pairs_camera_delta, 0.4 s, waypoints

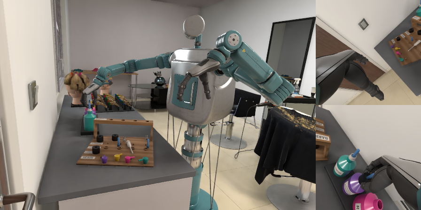R -422 1 1280, -5 97 24, -77 11 -63, 26, tips 14 26 124, 25 66 126, 6 67 125. L 131 -31 737, -6 97 24, 93 -3 36, 96, tips 15 12 123, 21 -106 124, 4 -106 125. Base. Camera 476, 6 -97 -24

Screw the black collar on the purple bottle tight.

R: position x=+0 y=+4 z=+3 rotation rx=-2.7 ry=+46.1 rz=+11.7 grip=-15 thumb thumb_x=+4 thumb_y=+24 thumb_z=-8 index index_x=-3 index_y=-14 index_z=-4 middle middle_x=+0 middle_y=-12 middle_z=-4 | L: position x=+0 y=+0 z=+0 | base forward=+0 left=+0 turn_left=+0.0
